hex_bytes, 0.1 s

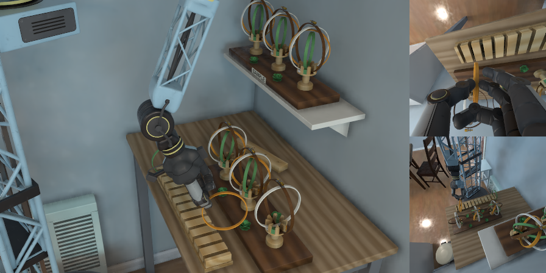R 0 759 945, 43 90 5, -11 -1 99, 5, tips 0 -17 176, 30 18 178, 0 11 177, -30 -25 119. Base. Camera 949, 0 51 86, 100 0 0

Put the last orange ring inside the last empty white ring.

79485A80984878E8A9FFF800800800800800800800800800800800800800800800
